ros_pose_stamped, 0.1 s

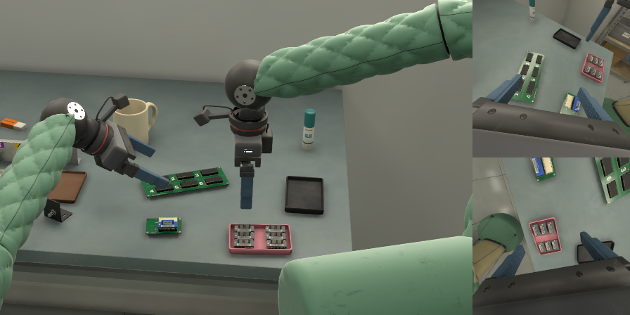R 601 -443 119, 0 0 -100, 64 -76 0, 110. L 795 -395 100, -43 -67 -60, -84 54 0, 110. Camera -159 525 947, 53 -66 -53, -77 -64 2
right_pose: {position: {x: 0.6011, y: -0.4434, z: 0.1194}, orientation: {x: -0.939, y: -0.343, z: -0.002, w: 0.000}}
right_gripper: {position: 0.1097}
left_pose: {position: {x: 0.7948, y: -0.3954, z: 0.0997}, orientation: {x: 0.431, y: -0.785, z: 0.215, w: 0.391}}
left_gripper: {position: 0.1100}

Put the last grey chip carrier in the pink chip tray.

finished: true
